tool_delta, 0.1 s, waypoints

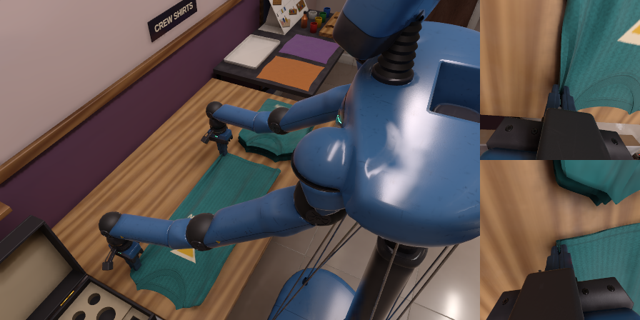R -111 1118 1185, 9 100 -5, 88 -10 -46, 5. L -395 1118 636, 9 99 -4, 88 -10 -46, 7. Base. Camera 1144, -2 70 71, 100 3 0

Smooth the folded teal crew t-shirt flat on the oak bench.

R500500500498500500517 L500500500499499500515 B500500500
